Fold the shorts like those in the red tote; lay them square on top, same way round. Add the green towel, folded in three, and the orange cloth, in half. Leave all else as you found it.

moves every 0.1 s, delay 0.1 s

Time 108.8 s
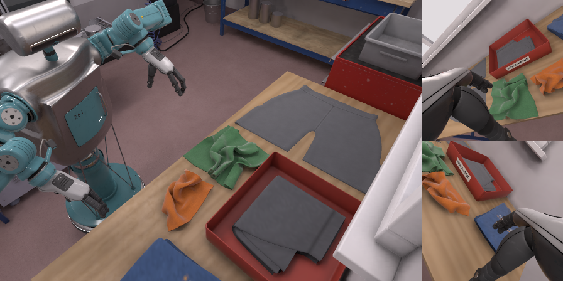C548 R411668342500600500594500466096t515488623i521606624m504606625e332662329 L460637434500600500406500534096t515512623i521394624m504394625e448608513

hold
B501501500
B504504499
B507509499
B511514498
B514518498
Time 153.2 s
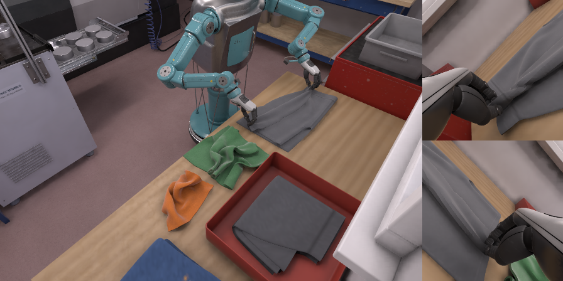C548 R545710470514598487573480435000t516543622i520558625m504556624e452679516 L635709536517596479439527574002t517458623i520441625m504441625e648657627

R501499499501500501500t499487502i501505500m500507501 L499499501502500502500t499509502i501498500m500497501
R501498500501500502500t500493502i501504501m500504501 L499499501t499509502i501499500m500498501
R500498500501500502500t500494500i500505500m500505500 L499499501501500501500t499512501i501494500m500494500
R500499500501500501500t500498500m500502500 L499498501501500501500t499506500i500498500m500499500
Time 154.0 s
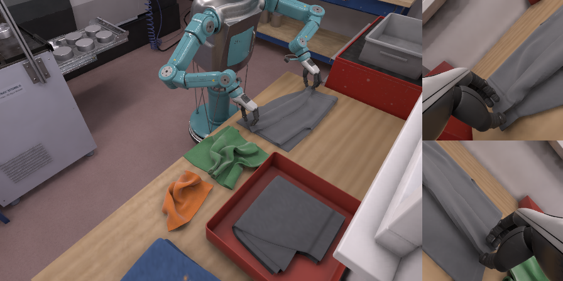C548 R545709470510599491574487434024t515528624i521566625m504566625e454678514 L633709537513598484438521575023t515473625i521435625m504434625e648655627

R501497499503500503500t500494500i500506500m500506500 L496498502504500504500t500506500i500493500m500493500
R501497499503500504500t500498500i500502500m500502500 L496497503504500504500t500501500i500499500m500499500
R501496499503500504500t500493500i500506500m500506500 L497497503505500504500t500506500i500494500m500494500
R501496499503500503500t500498500i500502500m500502500 L497496503505500504500t500501500i500499500m500499500
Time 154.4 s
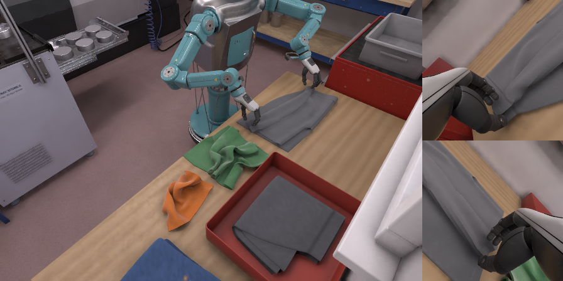C548 R545708470505600495574493434033t515523624i521571625m504571625e457678512 L632708538508599490437513576032t515476625i521430625m504430625e648653626

R501496499503500503500t500493500i500506500m500506500 L498496502505500504500t500507500i500493500m500493500
R502496499503500504500t500498500i500502500m500502500 L499496501505500504500t500501500i500499500m500499500
R504494498504500504500t500493500i500507500m500507500 L500495499505499504500t500506500i500494500m500494500
R505493498504500505500t500498500i500502500m500502500 L500493498505498505500t500501500i500499500m500499500
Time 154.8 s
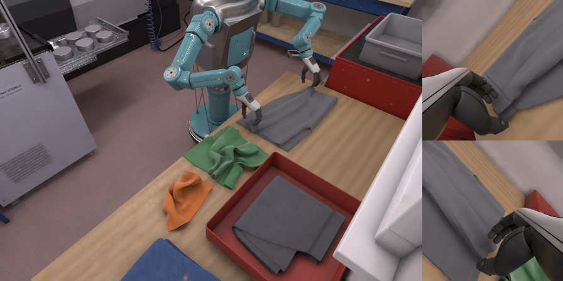C548 R546706470500600500575500433043t515518624i521576625m504576625e461677509 L631706539502600498436503577041t515481625i521425626m504425626e648651625

R506492498504500505500t500493500i500506500m500506500 L499491497506498506500t500507500i500494500m500494500
R507490499504500505500t500498500i500501500m500501500 L498489496506499506500t500502500i500499500m500499500
R509489499504500505500t500493500i500506500m500506500 L497487495506499505500t500507500i500494500m500494500
R510489499504500504500t500494500i500506500m500506500 L497487495505499505500t501508500i500493500m500493500
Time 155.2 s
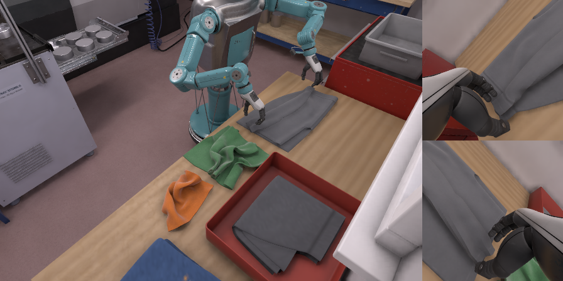C548 R548702469493600506574509434053t515513624i521581625m504581625e468676506 L630702538494600506435492575050t515485625i522421626m504421626e647648622

R506493499 L498491497503499503500
R502497500501500501500
R500500500
L500500500500500500500
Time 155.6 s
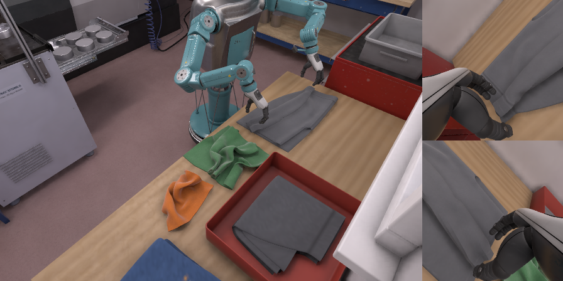C548 R550700469490599509574514434064t514507624i521586625m504586625e474676503 L629699537491599510434487574064t515493625i522414626m504414626e646646619

hold
hold
hold
R500500499
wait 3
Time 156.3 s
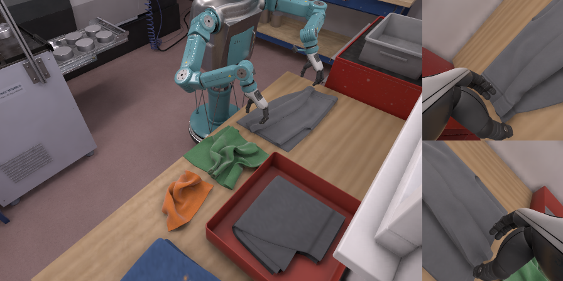C548 R550700469490599509574514434064t514507624i521586625m504587625e474676503 L629699537491599510434486574064t515493625i522414626m504414626e646646619

R509500502501502501500t501497500i500503500m500503500 L497500490501500501500t500502500i500497500m500497500
R517500505502503502500i500502500m500502500 L493500481503500502500t500503500i500496500
R521501505503503503500t501495500i500504500m500504500 L492501477503501503500t500504500i500495500m500495500
R520501505503503503500t500498500i500502500m500502500 L492501478503501503500
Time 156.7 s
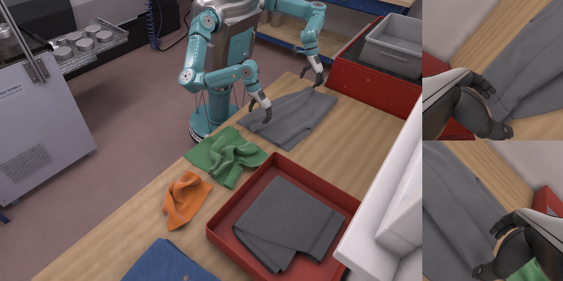C548 R555700470488599511572517432068t515505625i521588625m504588625e478676502 L627699533489599513435483574069t515495625i522411626m504411626e644646615

R518500506503503503500t500495500i500505500m500505500 L492500480503501502500t500505500i499496500m500495500e486497479
R517500505502503503500t500497500i500503500m500503500 L493500481503501502500e486496480
R515500504502503503500t500495500i500505500m500506500 L493501483502501502500t500505500i500495500m500495500
R514501504503503503500t500497500i500503500m500503500 L494502485502500503500
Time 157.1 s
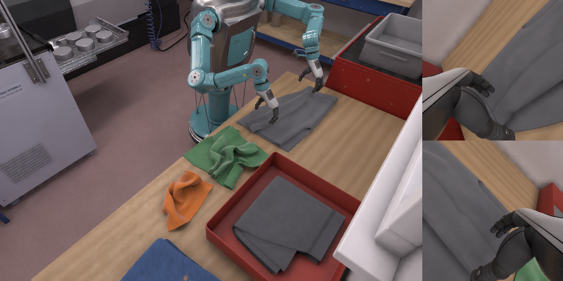C548 R562700472484597516568523430077t515501625i521593625m504593625e489676501 L624699524486597518437477574079t515500625i521407626m504406626e638645606

R512500503503503502500t500495500i500505500m500505500 L495501486502500503500t500504500i500495500m500496500
R510500503502503502500t500497500i500503500m500503500 L495501488503501503500t500504500m500496500
R507501503502503503500t500495500i500505500m500505500 L495501490503501502500t500505500i500496500m500495500
R505501503503503503500 L495502492502501502500
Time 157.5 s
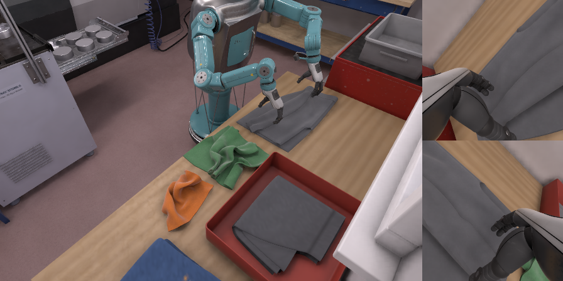C548 R566700473481596521564528428088t515495625i521598625m504598625e496676501 L621700519481596522438471573089t515505625i521401626m504401626e632646599

R504503502 L496503494
R502506502 L497506495
R501510502 L497509496500500500500
R501513502 L497512497
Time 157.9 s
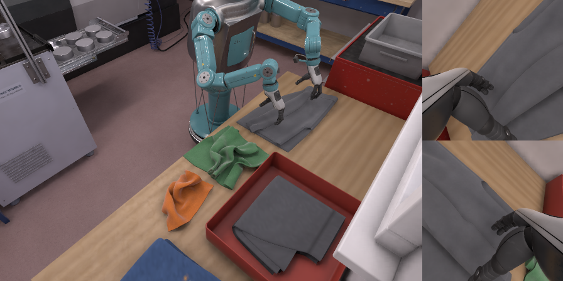C548 R568702474480595523562531428094t515492624i522601625m504601625e499676501 L619702517480595523439470573094t515508624i521399626m504399626e629646596

R502515501500501500500 L498515497
R500515502 L498516499
R494510506500500500500 L494510504
R489504510 L490503510
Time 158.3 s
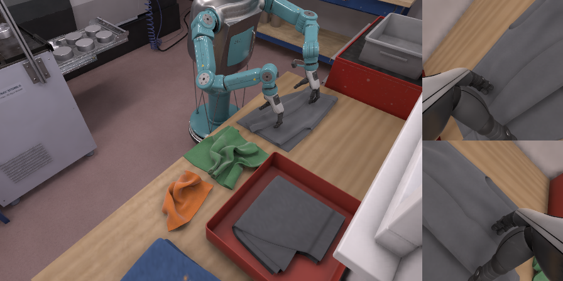C548 R568708475480595524561531427094t515492624i522601625m504601625e498679502 L618707516480595523439469573094t515508624i521399626m504399626e627650595

R486500513 L489500513
R486500514 L489500513e508497508
R486500513 L489500512
R487500512 L489500512
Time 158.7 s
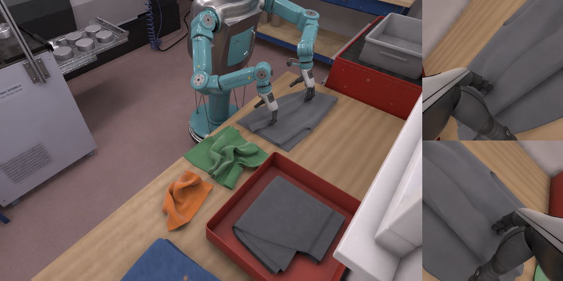C548 R562708481480595523561531427094t515492624i522601625m504601625e492681504 L614708521480595523439470573094t515508624i521399626m504399626e630650598

R487500512 L489501513
R487500513 L489500512
R487500513 L489500512
R487500512 L489500512
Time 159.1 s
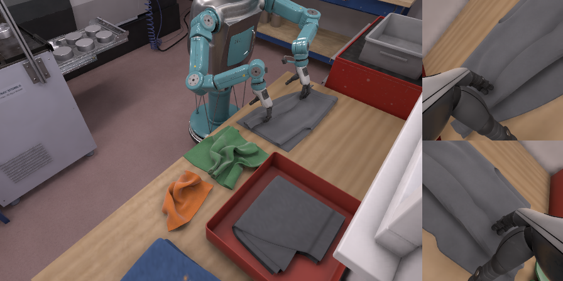C548 R557708486480595523561531427094t515492624i522601625m504601625e486682505 L609708526480595523439470573094t515508624i521399626m504398626e633650601

R488500512 L490500512
R489500511 L490500511
R493501507 L494500507
L498500502
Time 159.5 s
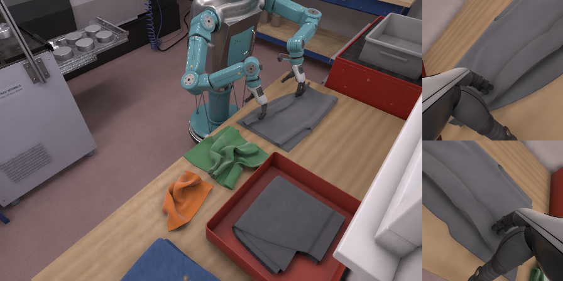C548 R552708491480595523561531427094t515492624i522601625m504601625e481682506 L605708531480595523439470573094t515508624i521399626m504398626e635650603

R499500500
hold
R500500500
hold
R498501502 L498500501
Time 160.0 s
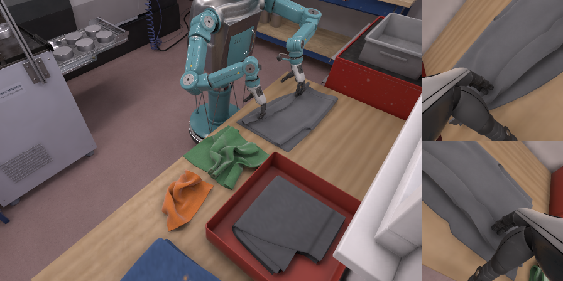C548 R552708491480595523561531427094t515492624i522601625m504601625e480682506 L605708531480595523439469573094t515508624i521399626m504398626e635650603

R493501506 L494501505
R489500510e486496499 L490501509
R487500511e482490497 L489501510e502498502
R487501511e481488497 L488501510
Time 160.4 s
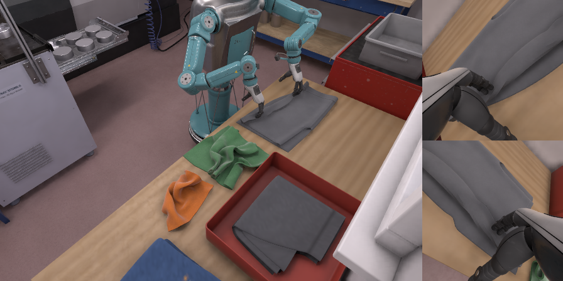C548 R549708494480595523561531427094t515492624i521601625m504601625e477682506 L602708534480595523439470573094t515508624i521399626m504398626e635651604

R487501511i499500500 L488500510
R488501511 L489501510
R488500510 L489500509
R488500510i500499500 L489500510
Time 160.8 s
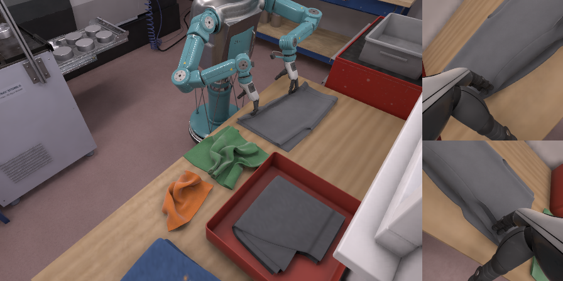C548 R544709499480595523561531427094t515492624i521602625m504601625e470678506 L598708538480595523439470573094t515508624i521399626m504398626e636650604

R487500510 L489500510
R488500511 L489500510
R488500511 L490500510
R489500511 L490500510
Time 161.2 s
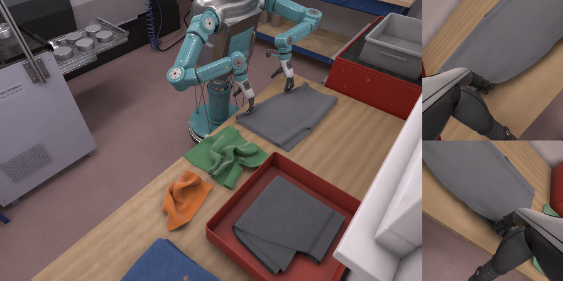C548 R539708503480595523561531427093t515492624i521601625m504601625e464677507 L593708542480595523439470573094t515508624i521399626m504398626e636651605

R491500509 L491500510
R492499508 L492499509
R493497507498500499500 L493496508
R495494506497500497500 L493493507
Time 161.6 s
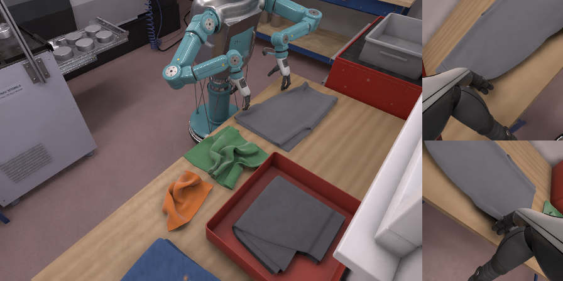C548 R535708507480595523561530427093t515492624i521601625m504601625e459675508 L589708546480595523439470573094t515508624i521399626m504398626e637652605

R496491505496500497500 L493490506e500491499
R497488504497500497500 L494487505
R498488502497500497500 L495484505
R499493501 L497485504
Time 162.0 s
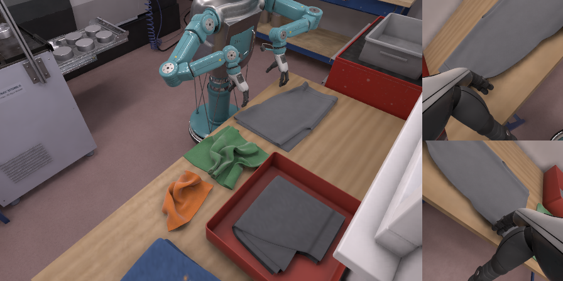C548 R534704509485597518562524426093t515492624i521601625m504601625e456671509 L587703549480595523439470573094t515508624i521399626m504398626e637649605

L498491502
hold
L500500500
hold
R501500499t500501500i500499500m500499500 L501500499t500498500i500501500m500501500
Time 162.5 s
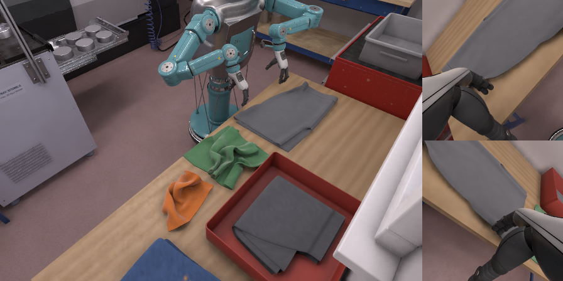C548 R534703509485597517563522425093t515492624i521601625m504601625e455670509 L586700550480595523439470573094t515508624i521399626m504398626e637647605

R509496489t500503501i500497501 L511499488t500497501m501500500
R518493477t500501500i500499500 L523497473t500490502i500506501m500503500
R525492470t500501500i500499500 L531497465t500497500i500503500
R526493469t500511502i500493501m500496500 L531498464t500496501i500502501m500501500
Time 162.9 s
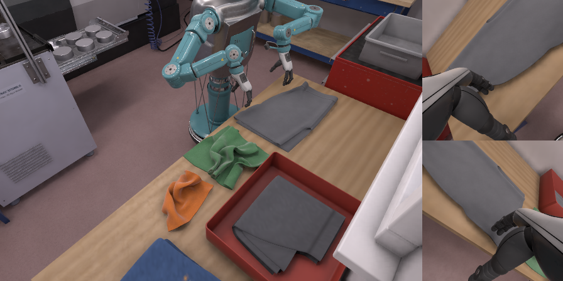C548 R538701503485597517563523425090t515494625i521599626m504600625e460672507 L592699543480595524439469573086t515502626i521403626m504400626e637647604

R525494470t500502500i500497500 L529498467t500505499i500498499m500501500
R525496470t500502499i500497500m500495500 L528499469t500500499i500502499m500504500
R525497470i500499499m500496500 L527499470t500501499i500501499e492495490
R525498471t500501499i500497499m500495500 L526500472t500498499i500503500m500504500
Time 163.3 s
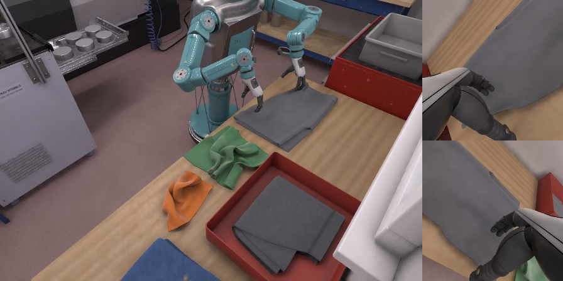C548 R549699490485597517563523426081t515499625i521594626m504596625e472675504 L604699529480595524439469573084t515502625i521404626m504403626e634646601

R525500471497500498500t500504500i500497500m500496500 L524500474497501497500t500498500i500504500m500504500
R526502470495500495500t500505500m500498500 L522502477493502494500t500497500m500505500
R527505469494500494500t500501500i500498500m500499500 L521505478491502493500t500496500i500504500m500505500
R528507469493500494500t500504500i500496500m500495500 L522507479491502493500t500495500i500504500m500505500
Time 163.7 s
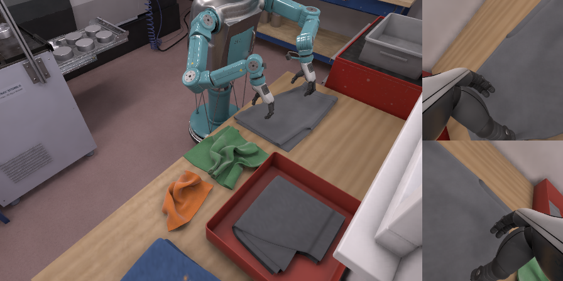C548 R559699477489598514564518425074t515502624i521591626m504592625e483676501 L614699518485597519439476576077t515500625i521408626m504408626e630645597

R528509470493501494500t500505500 L520509480491502492500t500497500i500504500m500505500
R525510473493501494500i500495500m500495500 L518509482490502492500t500496500i500504500m500505500
R520510478493500493500t500504500i500496500m500495500 L514510485490502493500i500504500m500505500
R515510484493500493500t500504500i500496500m500495500 L511510490491502493500i500504500m500505500
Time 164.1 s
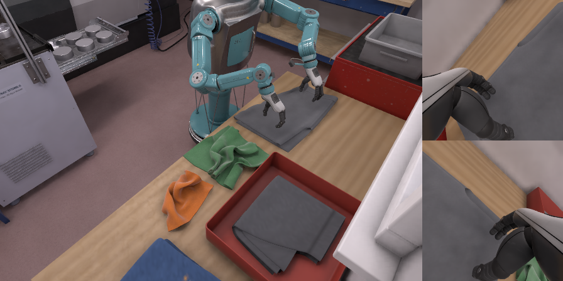C548 R570703464496600505564506423065t515507624i521586625m504587625e491677501 L622703509495600506440493580067t516495625i521413626m504414626e629648597

R510510490495500495500t500504500i501497500 L507510493494501495500t500497500i500504500e501504502
R507510494t500505500i500496500 L505510495t500497500i500504500
R504510496t499500500i500499500m500499500 L505510496t500497500
R503511497t500502500i500498500m500498500 L504510497t500497500i500503500m500502500
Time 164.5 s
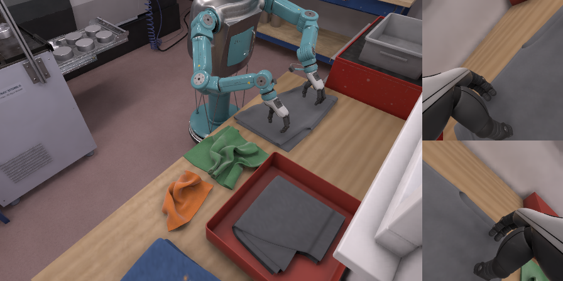C548 R575707460501600499564499423056t515511624i521582625m504582625e492679503 L626707506501600499441501581059t516492625i521418626m504418626e629650597

R503511498t500509499i500494499m500496499 L502510498t500497500
R502510499t500501500i500499500m500499500 L501510499t500496500i500501500
R501507499t500501500 L501507499t500499500i500501500
Rt500497500 Lt500493499i500505499m500503499
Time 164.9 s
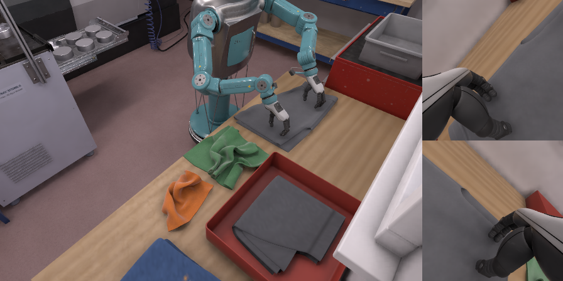C548 R576711459501600499564499423049t515515624i521579625m504580625e493681503 L626711505501600499441501581054t516489625i521420626m504420626e628653596

Lt499500500i500501500m500500499
Lt500499500i500499500m500499500
hold
R500501500 L500501500
R500503500 L500503500
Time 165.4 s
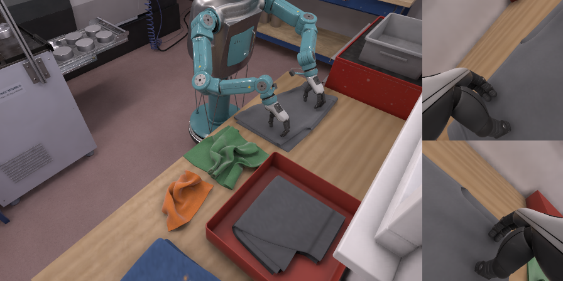C548 R576712459501600499564498423052t515513624i521581625m504581625e493681504 L627712505501600499441501581052t515487625i521420625m504420625e628653596

R500504500 L500504500
L500503500
hold
hold
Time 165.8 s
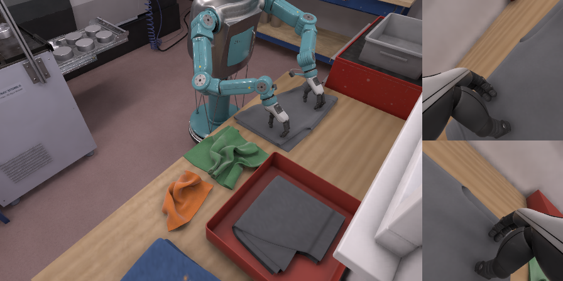C548 R576713459501600499564498423052t515513624i521581625m504581625e493681504 L627713505501600499441501581052t515487625i521420625m504419625e628654596

R500501500
R500502500 L500501500
R500502500
R501501499 L501501499
R502501498 L502500498
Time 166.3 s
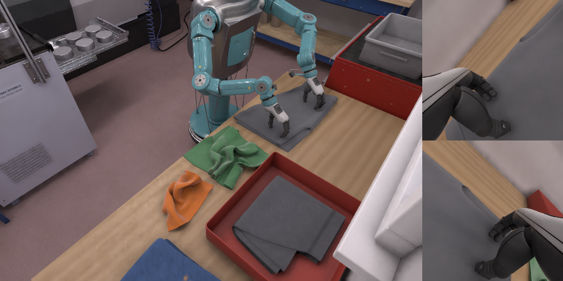C548 R576713459501600499564498423052t515513624i521581625m504581625e493682504 L627713505501600499441501581052t515487625i521420625m504419625e628654596

R503500497 L503500498
R505500495 L504500497
R506500494 L505500496
R507500493 L505500495
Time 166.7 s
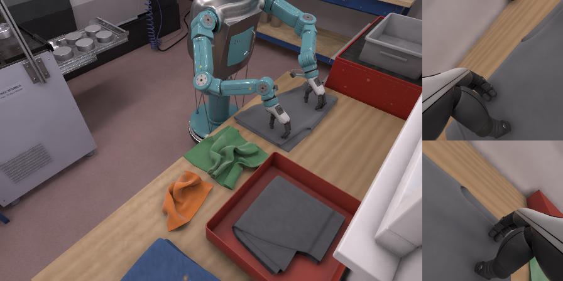C548 R577713457501600499564499423053t515513624i521581625m504580625e495681504 L628713504501600499441501581052t515487625i521420625m504420625e627654596

R507501493t500501501 L506500494
R508500492 L507500494
R508500492 L508500494
R505501494
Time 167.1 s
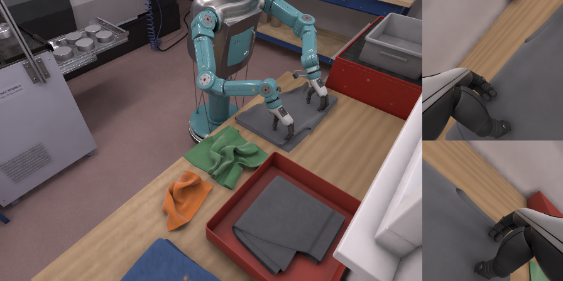C548 R580713454501600499564499423053t515512625i521581625m504580625e499680503 L631713501501600499441501581052t515487625i521420625m504419625e625654594

L502501498
Rt501502500
Rt500502499
L500500500
R500496500t500500499i500501500m500501500 L500495500t500501500i500498500m500499500
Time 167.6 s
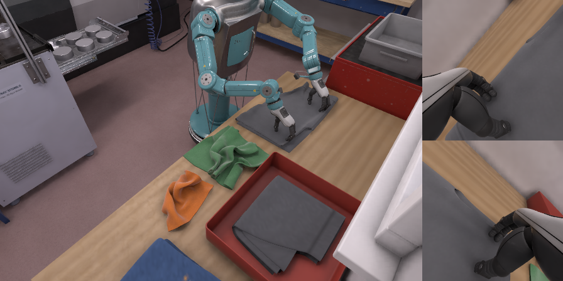C548 R581713453501600499564499423052t515513625i521581625m504580625e500680503 L632713501501600499441501581052t515487625i521420625m504420625e624654593

R501488500m500502500 L500488500
R501482499t500498500i500502500m500503500 L500483502t500502500i500497500m500498500
R500482500t500497500m500502500 L500482503m500498500
R500485500500499500500 L500485508502501501500t500505500i500496500m500495500e508488505
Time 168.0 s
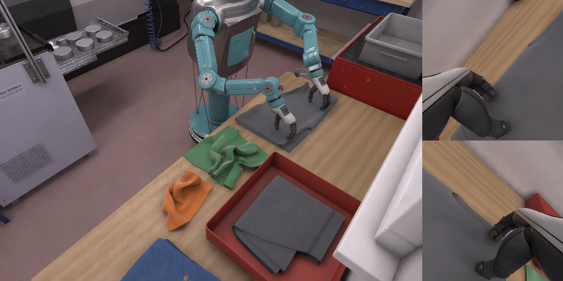C548 R581709453501600499564499423054t515513624i521581625m504582625e501678503 L632709501501600499441501581054t515488625i521418625m504419625e625652594

R499490500500496500500 L501487516505501504500i500496500
R499492501500494500500 L503488528508500506500t500505500i500496500m500496500
R499493502500493500500 L504489540509500507500t500505500i500496500m500496500
R499493503500493500500 L504490549510500507500t500505500i500495500m500495500
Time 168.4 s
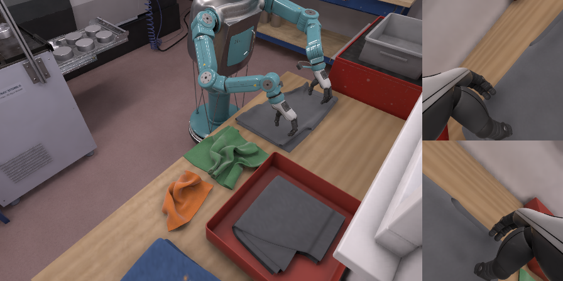C548 R581704453501600499568498427057t515511624i521582625m504583625e500676502 L632703508496600505441494581063t515492625i521414625m504414625e630648598

R499494503500493500500 L504492554510500508500t500506500i500494500m500494500
R499494504500493501500 L501494550510500508500e523493532
R498494504500493501500 L499496542510500507500t500506500i500495500m500495500e516493524
R497495505500494500500 L497500531508500506500e509497515
